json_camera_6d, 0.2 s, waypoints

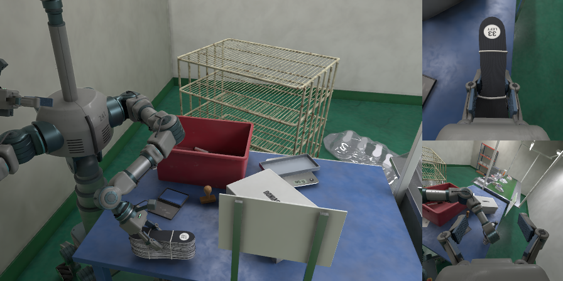R -454 -104 882, 98 8 16, 15 13 -98, 96. L -167 320 1021, 65 68 33, -12 53 -84, 36. Base. Camera 1662, 0 -85 -53
{"right": {"position": [-0.454, -0.104, 0.882], "rotation": [0.102, -0.989, -0.111, 0.152, 0.126, -0.980], "gripper": 0.096}, "left": {"position": [-0.167, 0.320, 1.021], "rotation": [0.752, -0.505, -0.425, -0.122, 0.527, -0.841], "gripper": 0.036}, "base": [0.000, 0.000, 0.000]}

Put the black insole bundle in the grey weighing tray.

{"right": {"position": [-0.455, -0.105, 0.883], "rotation": [0.103, -0.989, -0.110, 0.153, 0.125, -0.980], "gripper": 0.096}, "left": {"position": [-0.167, 0.285, 1.000], "rotation": [0.751, -0.506, -0.425, -0.121, 0.527, -0.841], "gripper": 0.032}, "base": [0.000, 0.000, 0.000]}
